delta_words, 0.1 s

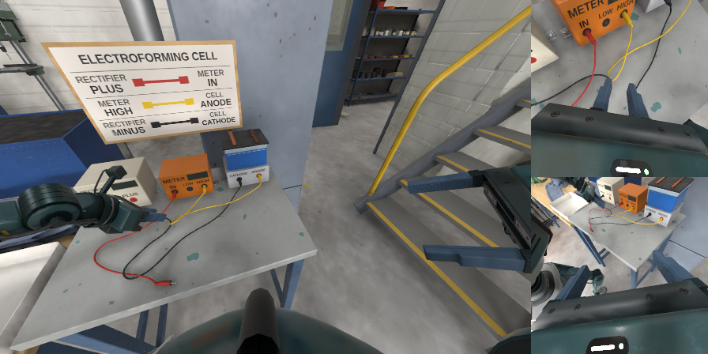R 235 207 166, -78 52 35, 37 -7 93, 110. L -303 391 313, 27 79 55, 89 1 -45, 28. Base. Camera 488, 0 63 78, 100 0 0

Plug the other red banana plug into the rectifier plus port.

R right 0 L right 2 near 21 cw 9 B500500500
